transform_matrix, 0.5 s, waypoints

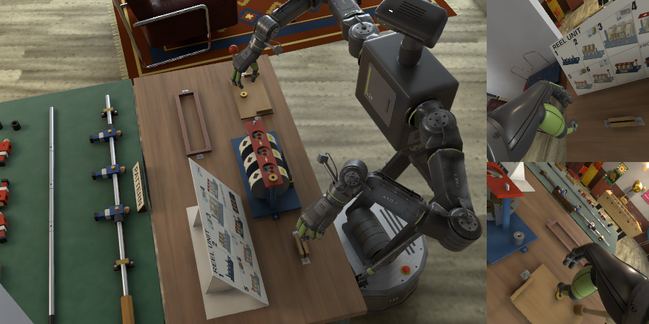R 393 -413 994, 0 1 -100, 99 14 0, 38, tips 15 20 124, 24 73 125, 6 73 125, -10 41 66, -21 39 59. L 470 314 1081, 1 -1 -100, -98 -21 -1, 34, tips 15 -23 124, 24 -72 125, 7 -71 126, -10 -40 66, -21 -39 60. Base. Camera 884 1036 2392, -19 -60 -77, -94 35 -4
right matrix: -0.144 0.990 -0.005 0.393 0.990 0.144 0.011 -0.413 0.011 -0.003 -1.000 0.994; gripper: 0.038; thumb: 0.015 0.020 0.124; index: 0.024 0.073 0.125; middle: 0.006 0.073 0.125; ring: -0.010 0.041 0.066; little: -0.021 0.039 0.059
left matrix: 0.215 -0.977 0.012 0.470 -0.977 -0.215 -0.006 0.314 0.009 -0.011 -1.000 1.081; gripper: 0.034; thumb: 0.015 -0.023 0.124; index: 0.024 -0.072 0.125; middle: 0.007 -0.071 0.126; ring: -0.010 -0.040 0.066; little: -0.021 -0.039 0.060
base: 0.000 0.000 0.000

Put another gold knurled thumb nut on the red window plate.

right matrix: -0.213 0.977 -0.003 0.385 0.977 0.213 0.011 -0.476 0.011 0.000 -1.000 0.917; ring: -0.010 0.041 0.065; little: -0.022 0.039 0.059
left matrix: 0.215 -0.977 0.012 0.469 -0.977 -0.215 -0.008 0.314 0.010 -0.010 -1.000 1.081; middle: 0.007 -0.071 0.125
